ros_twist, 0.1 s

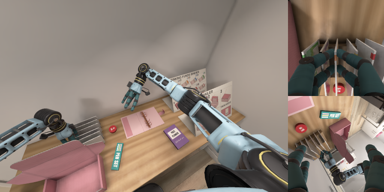R 512 -59 1075, -45 64 -62, -83 -5 55, 112, tips 19 -66 131, 19 66 131, -19 66 131, -19 -66 131. L 502 287 910, 0 0 -100, 99 15 0, 0, tips 19 6 130, 19 -7 131, -19 -7 130, -19 7 131. Base. Camera 134 -26 1484, 69 -24 -68, -33 -94 0

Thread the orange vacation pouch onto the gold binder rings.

right_twist: {linear: {x: 0.000, y: 0.000, z: 0.000}, angular: {x: 0.00, y: 0.00, z: 0.00}}
right_gripper: {position: 0.112}
right_thumb: {thumb_x: 0.000, thumb_y: 0.000, thumb_z: 0.000}
right_index: {index_x: 0.000, index_y: 0.000, index_z: 0.000}
right_middle: {middle_x: 0.000, middle_y: 0.000, middle_z: 0.000}
right_ring: {ring_x: 0.000, ring_y: 0.000, ring_z: 0.000}
left_twist: {linear: {x: 0.007, y: 0.007, z: 0.021}, angular: {x: 0.00, y: -0.02, z: 0.11}}
left_gripper: {position: 0.000}
left_thumb: {thumb_x: 0.000, thumb_y: 0.000, thumb_z: 0.000}
left_index: {index_x: 0.000, index_y: 0.000, index_z: 0.000}
left_middle: {middle_x: 0.000, middle_y: 0.000, middle_z: 0.000}
left_ring: {ring_x: 0.000, ring_y: 0.000, ring_z: 0.000}
cmd_vel: {linear: {x: 0.000, y: 0.000}, angular: {z: 0.00}}
